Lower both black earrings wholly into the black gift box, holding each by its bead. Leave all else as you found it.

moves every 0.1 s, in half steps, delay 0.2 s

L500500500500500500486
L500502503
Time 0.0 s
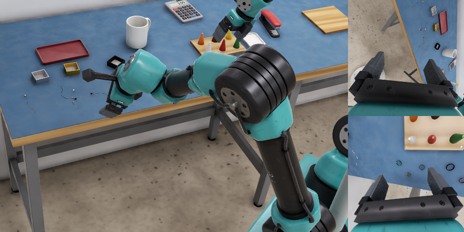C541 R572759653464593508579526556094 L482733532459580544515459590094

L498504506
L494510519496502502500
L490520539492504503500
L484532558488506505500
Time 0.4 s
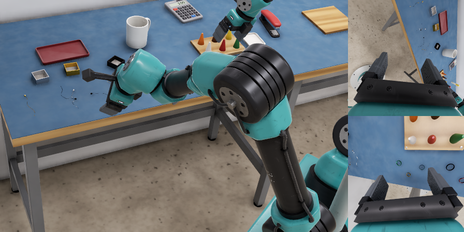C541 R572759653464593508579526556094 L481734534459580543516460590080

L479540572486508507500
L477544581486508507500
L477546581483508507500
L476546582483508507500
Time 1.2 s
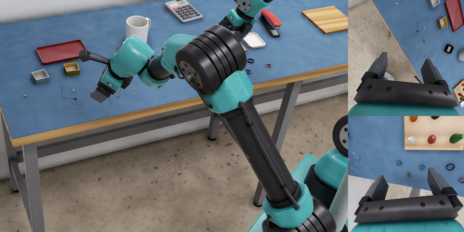C541 R572759653464593508579526556094 L472752567456585529529483594080

L477546581483508507500
L479540572486508507500
L483534562489506506500
L487524542492504503500
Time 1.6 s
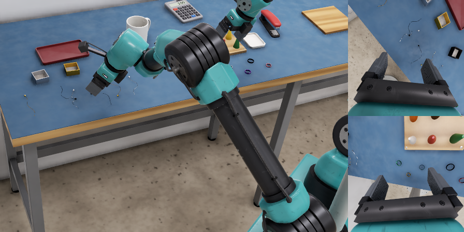C541 R572759653464593508579526556094 L467762584453586522535495593080

L495512524496502502500
L498502509
hold
hold
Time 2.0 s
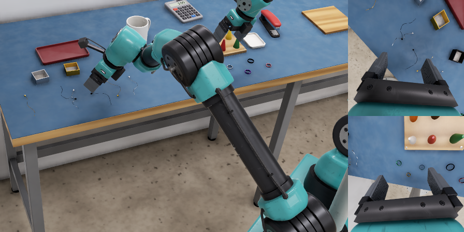C541 R572759653464593508579526556094 L465765590452586519537500593080

L500500500500502500460
L497502503500502500460
L495506506500500500460
L487520518500500500460
L476534530500500500464
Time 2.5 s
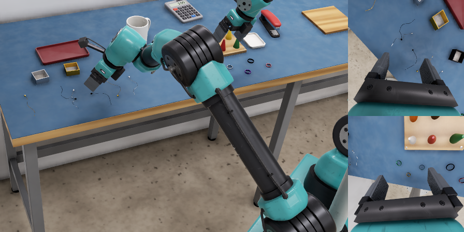C541 R572759653464593508579526556094 L465765590452585520538500593069

L467548540
L466554545
L471558539
L479550524
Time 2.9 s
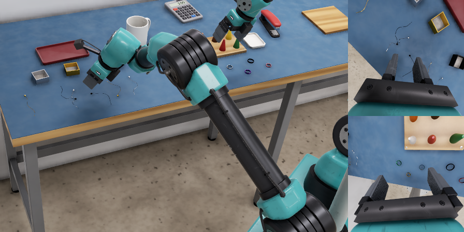C541 R572759653464593508579526556094 L460772596452586520538500593033

L489532509
L497516503
hold
hold
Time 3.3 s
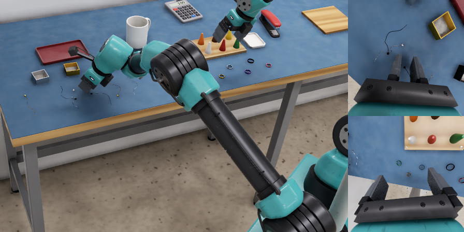C541 R572759653464593508579526556094 L456783602452586520538500593024

hold
L500502500500500500492
L502506501
L503510500
L504510498
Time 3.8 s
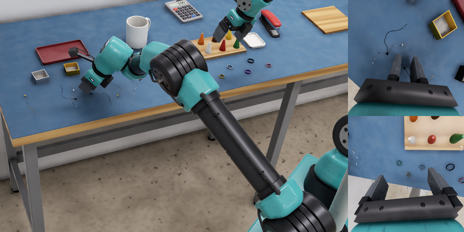C541 R572759653464593508579526556094 L456783602452586520538500593018

L503508500
L503508500
L503506500
L500504500
